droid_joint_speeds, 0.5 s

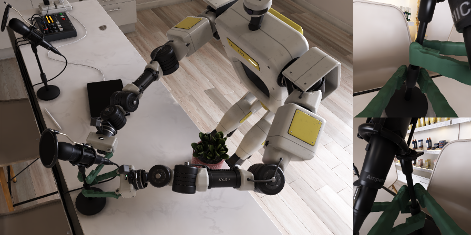R joints 107 -15 -73 20 -7 11 -116, 914 193 152, 67 73 -13, 73 -68 0, 10. L joints 86 30 -50 72 -18 -16 58, 915 197 97, 87 -41 -26, -43 -90 -1, 20. Torso joints 406. Camera 960 752 979, -39 -58 -72, -87 49 7

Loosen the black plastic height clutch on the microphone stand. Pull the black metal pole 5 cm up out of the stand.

[0.00, 0.01, 0.00, 0.01, 0.00, 0.00, 0.00, 0.99, -0.01, -0.01, 0.00, 0.03, 0.03, -0.07, 0.01, 0.71, 0.000]
